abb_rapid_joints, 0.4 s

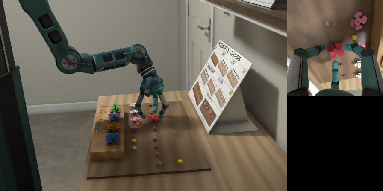R joints -31 13 81 -35 -75 -116, 464 158 49, 0 0 -100, -87 50 0, 60, tips 0 -38 152, 33 19 153, -33 19 153. Torso joints 784. Base. Camera 707 -1031 592, -21 91 -36, 98 21 -5
MoveAbsJ [-30.8,13.3,81.1,-35.2,-75.3,-116.2], vmax, fine, tool0;
g_MoveTo 60.2;
Set_thumb [0.0,-38.3,152.1];
Set_index [33.5,19.3,152.7];
Set_middle [-33.1,19.1,152.6];
Set_torso [783.8];
Set_base [0.0,0.0,0.0];

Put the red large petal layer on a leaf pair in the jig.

MoveAbsJ [-30.8,13.7,77.1,-35.9,-72.6,-113.5], vmax, fine, tool0;
g_MoveTo 60.3;
Set_thumb [0.0,-37.6,152.1];
Set_index [33.4,19.6,152.6];
Set_middle [-33.0,19.3,152.5];
